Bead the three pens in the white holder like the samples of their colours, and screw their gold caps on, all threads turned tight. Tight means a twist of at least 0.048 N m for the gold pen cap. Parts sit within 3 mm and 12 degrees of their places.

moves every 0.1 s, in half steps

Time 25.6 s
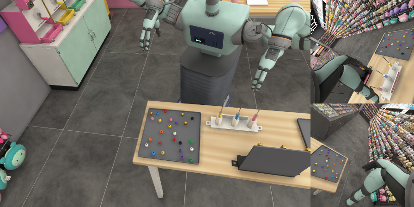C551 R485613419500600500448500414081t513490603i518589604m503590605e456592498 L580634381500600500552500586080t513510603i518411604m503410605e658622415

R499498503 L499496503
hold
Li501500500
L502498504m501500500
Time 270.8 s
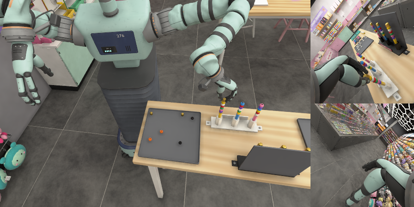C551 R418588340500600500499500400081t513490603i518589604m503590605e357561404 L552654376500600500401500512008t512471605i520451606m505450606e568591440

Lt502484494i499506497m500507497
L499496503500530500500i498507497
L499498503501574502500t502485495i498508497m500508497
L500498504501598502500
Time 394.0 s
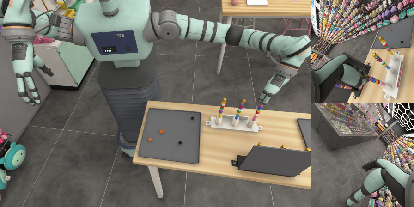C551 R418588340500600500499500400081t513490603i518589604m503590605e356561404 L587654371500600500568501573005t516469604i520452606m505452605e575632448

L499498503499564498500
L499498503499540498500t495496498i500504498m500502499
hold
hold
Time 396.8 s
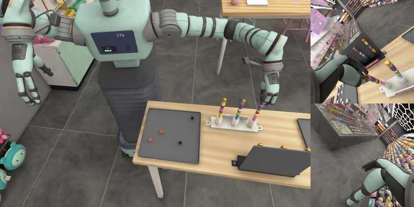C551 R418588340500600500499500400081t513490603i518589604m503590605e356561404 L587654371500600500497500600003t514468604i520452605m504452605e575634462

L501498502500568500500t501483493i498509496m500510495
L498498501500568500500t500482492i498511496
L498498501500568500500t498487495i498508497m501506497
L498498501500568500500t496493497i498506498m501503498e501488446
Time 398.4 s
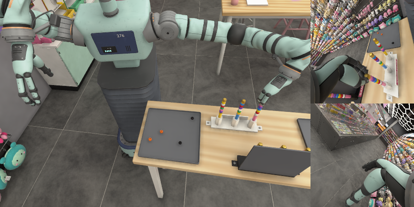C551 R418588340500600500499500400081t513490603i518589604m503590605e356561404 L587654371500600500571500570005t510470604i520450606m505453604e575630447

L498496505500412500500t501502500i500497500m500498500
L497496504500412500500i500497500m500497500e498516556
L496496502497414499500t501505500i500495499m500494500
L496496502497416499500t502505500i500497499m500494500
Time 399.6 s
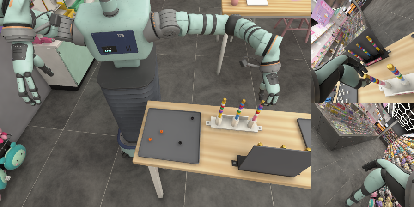C551 R418588340500600500499500400081t513490603i518589604m503590605e356561404 L587654371500600500475500597011t513473605i520449606m505449605e576629464

Lt500495500i500506500m500505500
Lt500499500i500505500m500501500
Li500506500
Lt500494498i499503499m500503498
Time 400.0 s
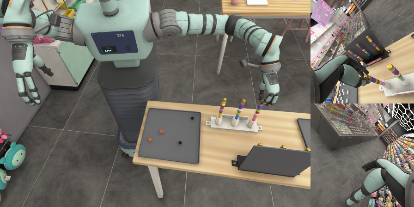C551 R418588340500600500499500400081t513490603i518589604m503590605e356561404 L587654371500600500475500597008t513473605i521454606m505451606e576629464

Lt501485495i498505497m500508497
Lt502483493i498506496m499509496
L499496503500506500500
L499496503500530500500t502484494i498507497m499509496
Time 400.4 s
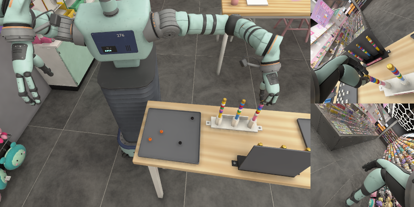C551 R418588340500600500499500400081t513490603i518589604m503590605e356561404 L587654371500600500477500597003t513469604i520455605m505452605e575629464

L499498503500554500500t501486495i498506498
L499498503500566500500t501485495i498506498m500510495e499518474
L501498502500568500500t500483494i498508497m500511495
L500500500500568500500t500483493i498510496m500511494
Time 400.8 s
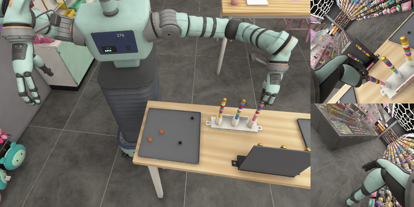C551 R418588340500600500499500400081t513490603i518589604m503590605e356561404 L587653371500600500523500597002t516468604i520454605m504453605e575632459

L498500501499568498500t498485494i498509496m500510495
L499500503500568500500t495491497i498507498m501507497
L499500503500568500500t493497499i498504499m501503498
L499500503500568500500
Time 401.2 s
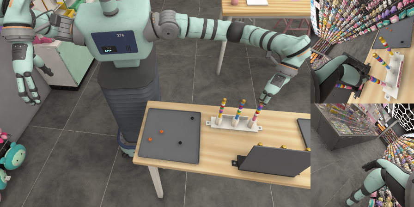C551 R418588340500600500499500400081t513490603i518589604m503590605e356561404 L587654371500600499568501573002t518468604i521452606m505455605e576629449

L499500503502564499500
L499498503501540497500i498508497m501500499
hold
Lm500498501
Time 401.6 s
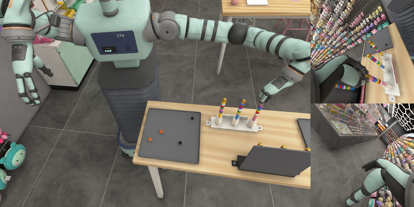C551 R418589340500600500499500400081t513490603i518589604m503590605e356561404 L587653370500600499587500549003t511470604i521452606m505456604e575626441

Lt500494498i498506498
L498500505500494500500t501496499i499505499
L497500504502464499500t501499499i500502499m500499500e502518528
L495500504502430499500t500501500i500500499
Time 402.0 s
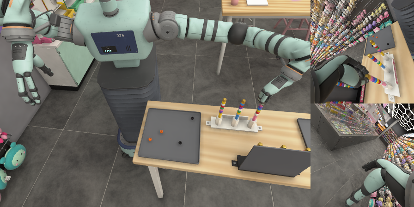C551 R418588340500600500499500400081t513490603i518589604m503590605e356561404 L587653370500600500581500559003t510470604i521453606m505455604e575627444

L496500506500416500500t501501500i500498500
L498498505500414500500t501502500i500497500m500499499
L497498504500412500500t502503500i500497500m500498499e499510558
L496496502498412501500t502506500i500493500m501493500
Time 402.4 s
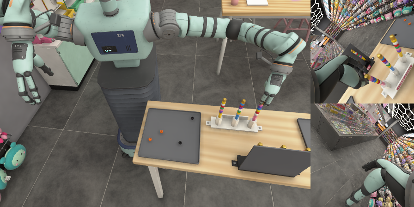C551 R418588341500600500499500400081t513490603i518589604m503590605e356561404 L587654371500600501538499593007t509472604i521450606m505454603e576630459

L496496502498414501500t503506500i499494500m501491501e499490540
L496496502500422500500t502503501i499496500m500492502
L496494502497452499500t501500501m500497502
Li500501500
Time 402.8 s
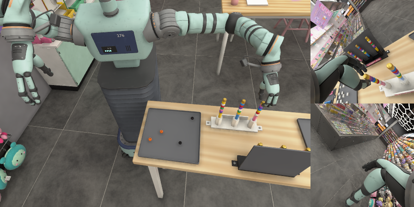C551 R418588340500600500499500400081t513490603i518589604m503590605e356561404 L587654371500600500477500597020t512477605i520445605m506445605e576627465

L499498503500498500500t501499500
Lt501495500i500503500m500503500
Lt501493500i500506500m500506500
L496494502500500500500
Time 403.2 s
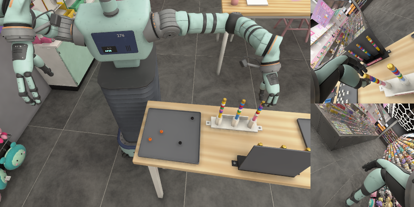C551 R418588340500600500499500400081t513490603i518589604m503590605e357561404 L587654371500600500476500597013t513473605i520448606m506448606e576627465

Lt500494500i500506500m500506500
L497496504t500499499i500506499m500501499
Lt500497499i500504500m500502499
Lt501489496i499504498m499505497
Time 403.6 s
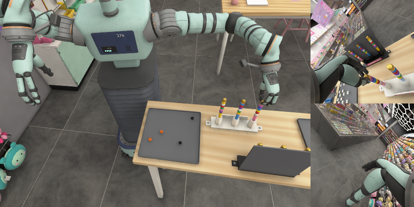C551 R418588340500600500499500400081t513490603i518589604m503590605e356561404 L587654371500600500476500597008t513472605i521453606m506451606e576627465

Lt502481493i498506497m499509496
L498496501500504500500
L499498503500528500500i498506497
L499498503500554500500t501485495
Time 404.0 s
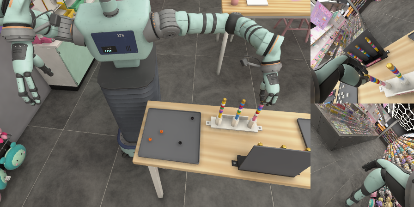C551 R418588340500600500499500400081t513490603i518589604m503590605e357561404 L587654371500600500480500598004t513469604i520453605m505451605e576628465

L499498503500566500500t501484494i498507497m500509496
L499498503500568500500t501482493i498509497m500510496e501512464
L498498501500568500500t500481492i498511496m500510495
L498498501500568500500t498480491m499510495
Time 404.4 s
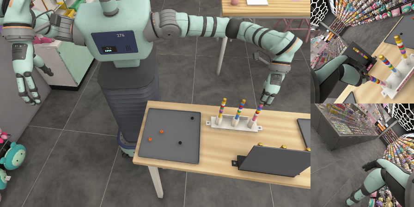C551 R418588340500600500499500400081t513490603i518589604m503590605e356561404 L587654371500600500535500594003t517468604i521451605m505453605e576630458

L499498503500568500500t495484493i497510496m499507496
L498498501500570500500t494490496i497508497m500504498
L498498501499570498500t493496499i498505498m501501499
L499498503499562498500
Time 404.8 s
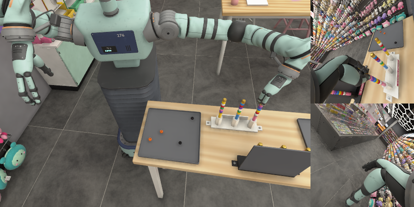C551 R418588340500600500499500400081t513490603i518589604m503590605e356561404 L587654371499600500573501568002t518467604i520450606m504455605e576627446

L499498503502538499500
L497498504502514499500i499508497m501499500
hold
Li499507498m500498501
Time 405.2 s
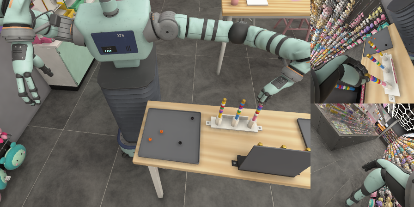C551 R418588340500600500499500400081t513490603i518589604m503590605e356561404 L588654370500600500587500549004t513469605i521450605m505455604e575625441

L497500504500494500500t498495498i499505499
L497500504502464499500t501499500i499502500m500499501e503514530
L495500504502430499500t502501500i500499500m500499500
L496498506500414500500t503501500i500498499
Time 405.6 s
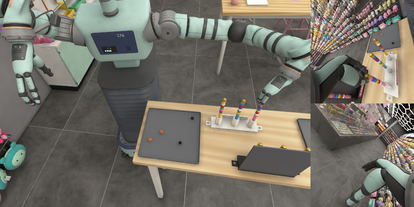C551 R418588340500600500499500400081t513490603i518589604m503590605e356561404 L587654371500600501572500570005t511470605i521451606m505454605e576627448

L498498505499412498500t503502500i500497500m500498500e501518568
L497498504499414498500t502502500i500497500m500497500
L496496502498414501500t501505500i500494500m500494500
L496496500498414501500t501505500i500496500m500493500
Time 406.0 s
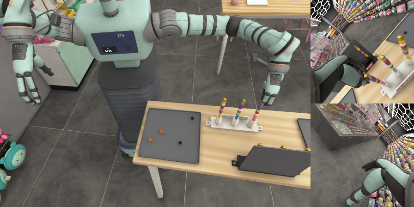C551 R418588340500600500499500400081t513490603i518589604m503590605e356562404 L587654371500600501514499599011t513473605i521447605m505451604e576628462

L496494502497420499500t500503500i499499500m500494501
L496494502497452499500m500497501
L496496502498484501500
hold
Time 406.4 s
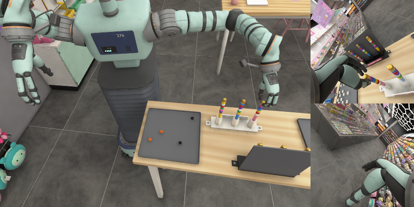C551 R418588340500600500499500400081t513490603i518589604m503590605e357562404 L587654371500600500476500597018t513476605i520445605m505446605e576624466

Lt500496500i500503500m500503500
Lt500494500i500505500m500505500
Lt500494500i500505500m500505500
Lt500494500i500506500m500505500
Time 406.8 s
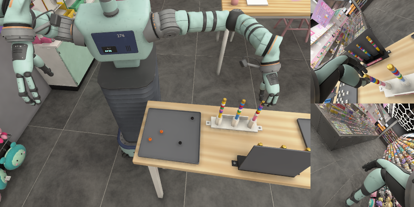C551 R418588340500600500499500400081t513490603i518589604m503590605e356562404 L587654371500600500476500597010t513472605i520449606m505449605e576624466

Lt500499500i500506500m500501500
Li500506500
Lt500493498i500502499m500503499
Lt501484495i499504498m500507497
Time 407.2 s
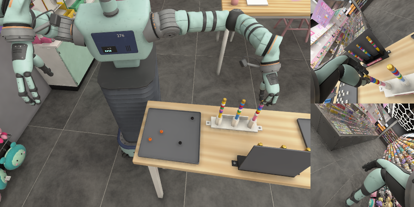C551 R418588340500600500499500400081t513490603i518589604m503590605e356562404 L587654371500600500476500597007t513472605i520454606m505450606e576624466

L499496503500504500500t502481493i498505497m500509496
L499496503502528499500i498506497e499518489
L499498503502554499500i498507497m499510496
L498498501500566500500t501484494m499511495
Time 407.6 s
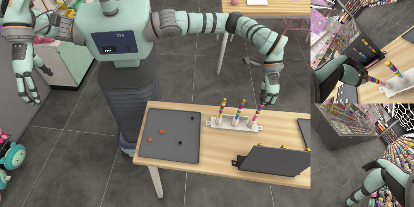C551 R418588340500600500499500400081t513490603i518589604m503590605e356561404 L587653371500600500497500600003t514468604i520454605m506450606e576627464

L499498503500568500500t500482493i499508497m499512495
L499500503500568500500t500481492i498509497m499512494
L498500501500568500500
L498500501500568500500t498482492i498508497
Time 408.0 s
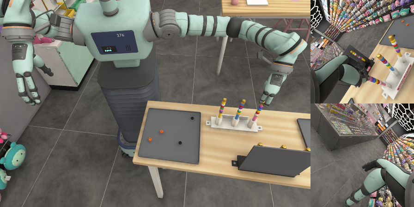C551 R418588340500600500499500400081t513490603i518589604m503590605e356561404 L587653371500600500547500588001t517467604i520454605m504452605e576628456

L501500502500568500500t496482492
L501500502500568500500t494486494m501508495
L498500501502564499500t493489496i498507497m501506497
L499498503501540497500t491490496i498508497
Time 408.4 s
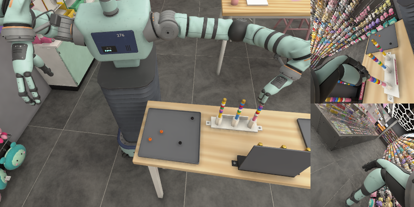C551 R418588340500600500499500400081t513490603i518589604m503590605e356561404 L587654371500600500584501554000t520465603i520453605m504454605e575624443

L499498503t495487495i498508497m501506497
L497498504500502500500t495491496i499507497m501504497
Lt494496498i499504498m501502498
hold
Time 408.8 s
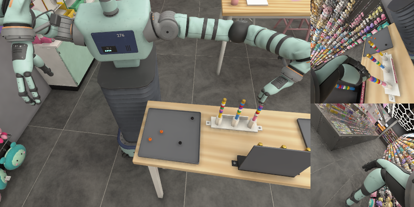C551 R418588340500600500499500400081t513490603i518589604m503590605e356561404 L588654371500600499587501549000t521464603i521452605m504454605e575624442

L497498504502494499500t494498500i499504499m501501499
L495498504502464499500t494500500i499502499m501499499
L495498504500432500500t493506501i500498500m501495500e506518564
L497498504500418500500t493509501i500494500m501493500
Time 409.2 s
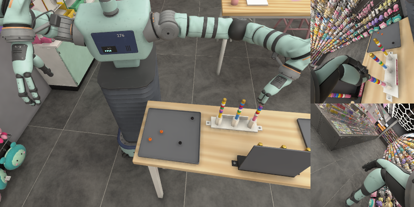C551 R418588340500600500499500400081t513490603i518589604m503590605e356561404 L587654371500600500571500570003t519468604i520452605m505451605e576625449

L497498504500414500500t493509500i500493500m500494500
L497498504498414501500t495508500m500495500
L496494502497414499500t498503500m500498500
L496494502499416498500e498484538
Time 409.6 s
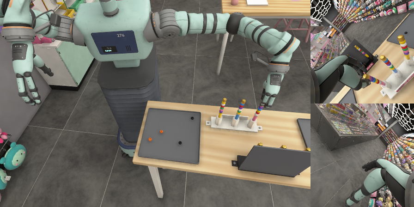C551 R418588340500600500499500400081t513490603i518589604m503590605e356561404 L587654371500600500521500598018t512476604i520446605m505445605e576625463

L496494502500422500500t501499500
L496496502498452501500
L498498501498484501500
hold
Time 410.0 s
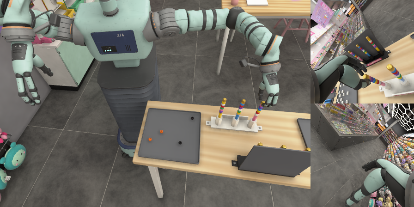C551 R418588340500600500499500400081t513490603i518589604m503590605e356561404 L587654371500600500476500597018t513476604i520445605m505445605e576622466

L499496503t500498500i500502500m500502500
Lt500496500i500504500m500504500
Lt500496500
Lt500496500i500504500m500504500
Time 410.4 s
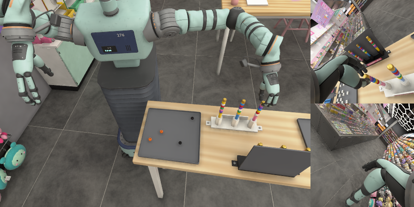C551 R418588340500600500499500400081t513490603i518589604m503590605e356561404 L587654371500600500476500597012t513473604i520448605m505448605e576622466

Lt500496500i500504500m500504500
Lt500496500i500504500m500504500
Lt500501500i500504500m500499500
Li500504500
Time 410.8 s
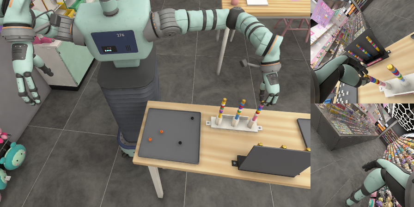C551 R418588340500600500499500400081t513490603i518589604m503590605e356561404 L587654371500600500476500597007t513471605i520452605m505450606e576622466

Li500505500
Lt500491498i499502499m500505499
Lt501486496i498504498m500507498
Lt501489497i498502498
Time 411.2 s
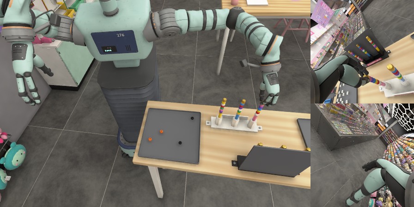C551 R418588340500600500499500400081t513490603i518589604m503590605e356561404 L587654371500600500476500597006t513471604i520455605m505450605e576622466

L499496503500504500500t501489496i499504498m499507497
L499498503500528500500t500495498i500501499m499504498
L499498503500554500500
L499498503499566498500
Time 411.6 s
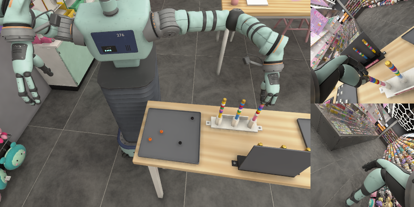C551 R418588340500600500499500400081t513490603i518589604m503590605e356561404 L587654371500600500497500600003t514469604i520455604m505450605e576624465

L499498503499568498500t499495499
L498498501500568500500
L500498500500568500500t497496499
L500498500500568500500
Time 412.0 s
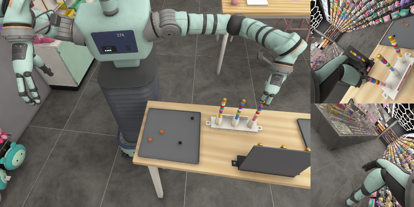C551 R418588340500600500499500400081t513490603i518589604m503590605e356561404 L587654371500600500541500591003t515468604i520455604m505451605e576625457

L501498502501568497500
L499500503501568497500
L498500501500564500500
L501498502500540500500t495496498
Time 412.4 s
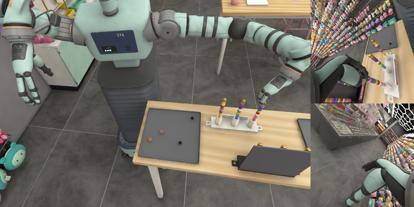C551 R418588340500600500499500400081t513490603i518589604m503590605e356561404 L587654371500600499581500559002t515468604i520456604m505451604e575622444

hold
hold
hold
Lt497498499
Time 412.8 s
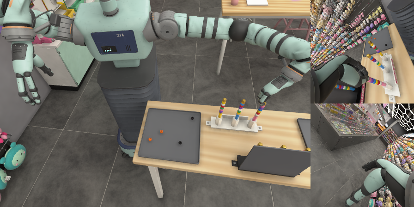C551 R418588341500600500499500400081t513490603i518589604m503590605e356561404 L587653371500600499587501549001t515467603i520456604m505451604e575622442

Lt500499500m500501500
Lt501501500i500499500m500499500
Lt500502500i500498500m500498500
Lt499503500i500497500m500497500
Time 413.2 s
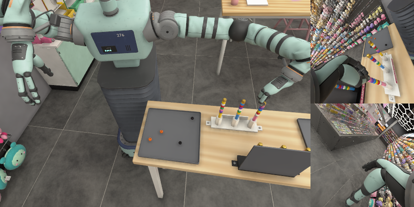C551 R418588340500600500499500400081t513490603i518589604m503590605e356561404 L587654370500600500587500549002t517468603i520455604m505450604e575622442

Lt499503500i500497500m500497500
Lt499504500i500497500m500497500
Lt499503500
L496498502500490500500m500499500
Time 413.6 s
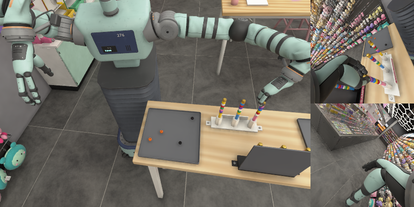C551 R418588340500600500499500400081t513490603i518589604m503590605e356561404 L588654370500600500587500549010t516472603i520452604m505447604e575622442

L495500503500456500500t499500500m500501500e505512539
L495500504500428500500
L498498505500416500500t500499500
L498496505500416500500t500501500i500498500
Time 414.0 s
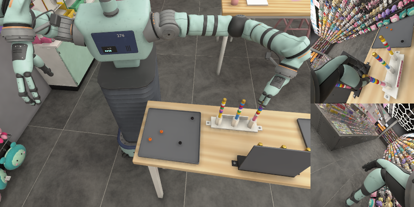C551 R418588340500600500499500400081t513490603i518589604m503590605e356561404 L587655371500600501555500583010t515472603i520451604m505447604e576624455

L495496504499416498500t499502501i500497501m500499501
L496496502499416498500i500497501
L496496500498416501500t499502501i500497501e498482532
L496496500498426501500m501499500
